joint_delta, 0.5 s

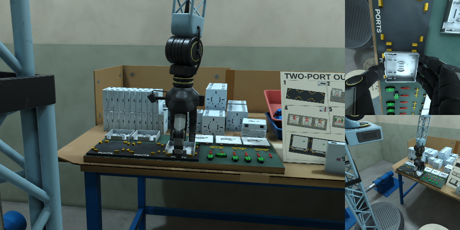R joints 6 73 3 113 3 -8 -29, 559 -14 54, 5 4 -100, 93 36 6, 82, tips 0 -57 176, 30 49 178, 0 49 178, -30 49 178. Torso joints 798. Base. Camera -257 -421 339, 86 46 -21, 47 -88 1

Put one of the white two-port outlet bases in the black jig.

R501500501500500499500525t500488500i500512500m500512500r500512500
